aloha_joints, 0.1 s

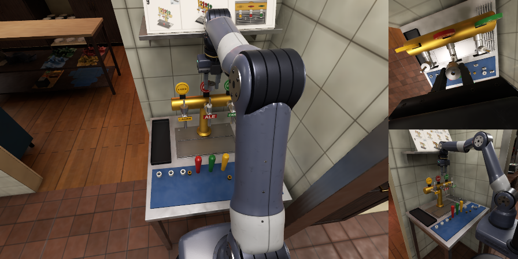R joints 0 36 51 0 90 0, 601 -2 361, 5 0 -100, 0 -100 0, 32. Torso joints 511. Base. Head -8 47. Camera 20 143 756, 67 -9 -74, -13 -99 0
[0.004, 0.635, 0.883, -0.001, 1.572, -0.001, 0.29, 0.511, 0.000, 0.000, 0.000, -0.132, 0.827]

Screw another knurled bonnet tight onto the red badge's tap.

[0.004, 0.635, 0.890, -0.001, 1.565, -0.002, 0.20, 0.511, 0.000, 0.000, 0.000, -0.132, 0.827]
